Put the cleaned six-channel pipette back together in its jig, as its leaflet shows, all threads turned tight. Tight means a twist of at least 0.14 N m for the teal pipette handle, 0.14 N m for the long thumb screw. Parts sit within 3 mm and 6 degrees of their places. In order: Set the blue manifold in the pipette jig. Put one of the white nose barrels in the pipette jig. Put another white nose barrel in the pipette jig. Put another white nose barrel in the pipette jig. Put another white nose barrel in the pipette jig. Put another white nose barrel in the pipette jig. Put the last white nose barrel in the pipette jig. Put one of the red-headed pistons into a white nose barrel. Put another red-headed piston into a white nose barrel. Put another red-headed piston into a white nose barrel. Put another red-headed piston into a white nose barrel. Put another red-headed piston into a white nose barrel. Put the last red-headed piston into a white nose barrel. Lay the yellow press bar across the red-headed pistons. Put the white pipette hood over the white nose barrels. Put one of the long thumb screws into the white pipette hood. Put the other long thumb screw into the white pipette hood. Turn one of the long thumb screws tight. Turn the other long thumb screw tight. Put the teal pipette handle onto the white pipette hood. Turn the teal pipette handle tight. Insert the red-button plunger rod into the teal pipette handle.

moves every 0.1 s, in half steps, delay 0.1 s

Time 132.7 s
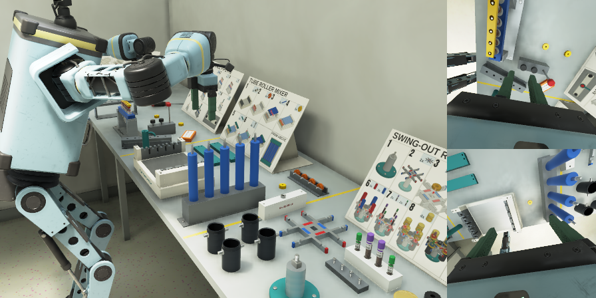C522 R489606580500600500547500412110e464564509 L421631721499600500588501548030e355586756

B529471502
B525475502
B520481502
B514486501
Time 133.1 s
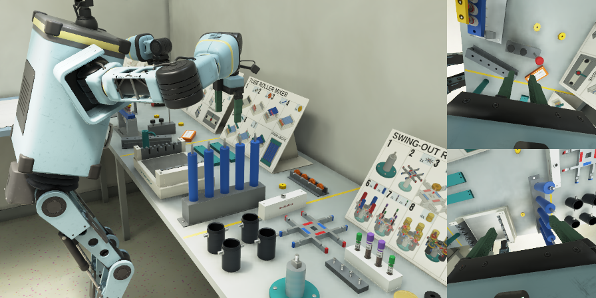C522 R506607575500600500548500412110e480564505 L437631716499600500588501548030e370586751

B508492501
hold
hold
hold
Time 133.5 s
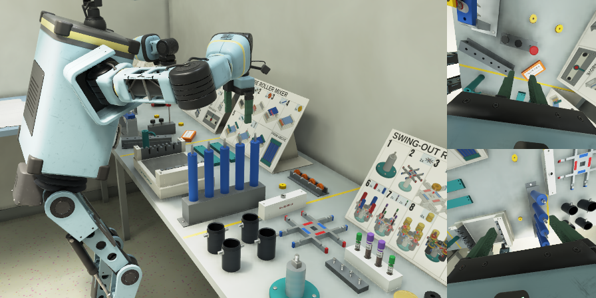C522 R510607575500600500548500412110e483564504 L441631715499600500587501548030e372586750

hold
hold
R502478499
R500454500
